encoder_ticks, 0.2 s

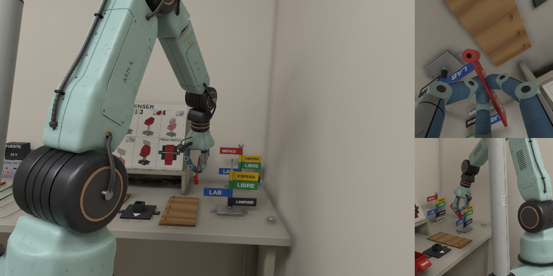R joints -11 9 113 10 33 -55, 456 120 164, 24 17 -96, 49 83 27, 0, tips 0 -7 145, 9 6 147, -5 2 145. Torso joints 221. Base. Camera -239 -379 407, 82 55 -16, 56 -83 4
1925,2151,3334,2158,2425,1421,0,0,-7,145,9,6,147,-5,2,145,221,0,0,2048

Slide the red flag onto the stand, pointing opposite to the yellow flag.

1898,2141,3309,2030,2440,1374,23,0,13,131,-19,-12,123,20,-11,123,221,0,0,2048
